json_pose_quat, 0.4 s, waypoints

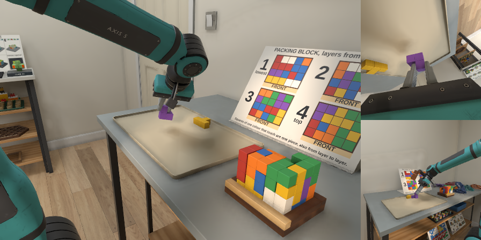R 480 75 90, 20 62 -76, -82 53 22, 21. Camera -19 -463 321, 68 64 -35, 68 -73 0
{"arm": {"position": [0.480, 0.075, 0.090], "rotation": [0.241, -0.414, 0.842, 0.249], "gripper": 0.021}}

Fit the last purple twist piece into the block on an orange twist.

{"arm": {"position": [0.467, -0.023, 0.118], "rotation": [0.134, -0.109, 0.930, 0.324], "gripper": 0.000}}
